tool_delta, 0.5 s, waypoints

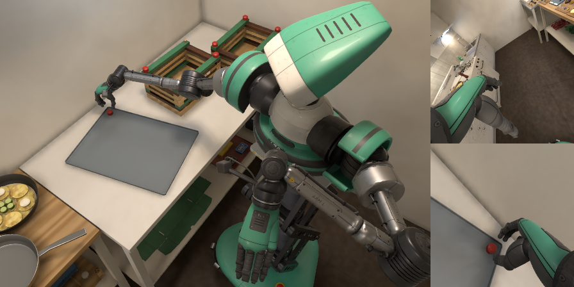R -523 1184 1212, 0 100 0, -94 0 35, 36, tips 15 21 124, 24 72 125, 6 73 125, -10 41 66, -21 39 59. L 55 793 341, 1 100 -1, 33 0 94, 96, tips 15 12 123, 21 -106 124, 4 -106 125, -13 -107 122, -28 -104 102. Base. Camera 1244, -2 77 63, 100 3 0

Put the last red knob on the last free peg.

R504498535500500500501t500502500i500499500m500499500l500500500 L500500500
